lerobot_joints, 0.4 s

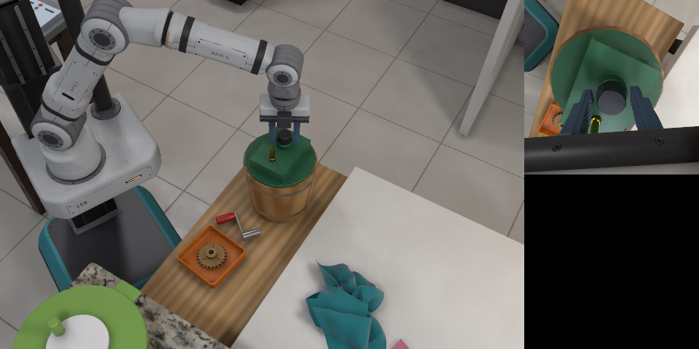R joints -47 27 78 0 74 83, 458 427 241, 0 0 -100, 59 81 0, 42. Torso joints 380. Camera 1208 -97 1306, -51 31 -80, 55 84 -2
{"j1.pos": -47.0, "j2.pos": 27.3, "j3.pos": 78.5, "j4.pos": 0.1, "j5.pos": 74.2, "j6.pos": 83.1, "grip.pos": 39, "t1.pos": 380.0}

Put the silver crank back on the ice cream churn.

{"j1.pos": -46.7, "j2.pos": 26.5, "j3.pos": 75.5, "j4.pos": 0.6, "j5.pos": 78.0, "j6.pos": 83.1, "grip.pos": 32, "t1.pos": 380.0}
